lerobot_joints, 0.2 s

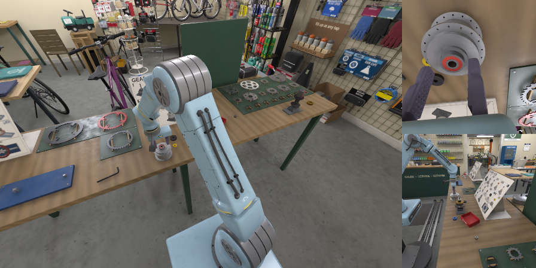R joints -15 32 3 104 -15 51 4, 539 145 83, 0 1 -100, 0 100 1, 46. Torso joints 531. Camera 14 152 641, 65 -29 -71, -41 -91 0
{"j1.pos": -14.7, "j2.pos": 32.4, "j3.pos": 2.6, "j4.pos": 104.1, "j5.pos": -14.8, "j6.pos": 50.9, "j7.pos": 4.3, "grip.pos": 64, "t1.pos": 530.6}

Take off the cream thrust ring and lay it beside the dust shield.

{"j1.pos": -12.8, "j2.pos": 28.9, "j3.pos": 2.6, "j4.pos": 101.9, "j5.pos": -16.6, "j6.pos": 57.8, "j7.pos": 0.2, "grip.pos": 64, "t1.pos": 530.6}
